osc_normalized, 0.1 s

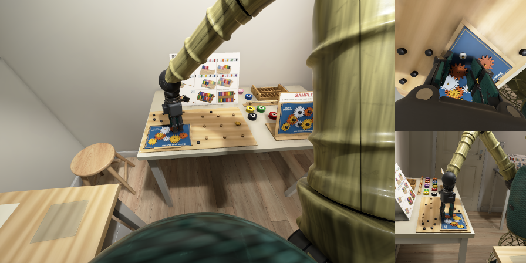R 652 -7 837, -1 0 -100, -97 -23 1, 42. Camera 131 -15 1300, 70 -13 -70, -19 -98 0

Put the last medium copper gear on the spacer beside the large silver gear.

[-0.002, 0.000, -0.010, 0.000, 0.000, 0.000, 0.40]
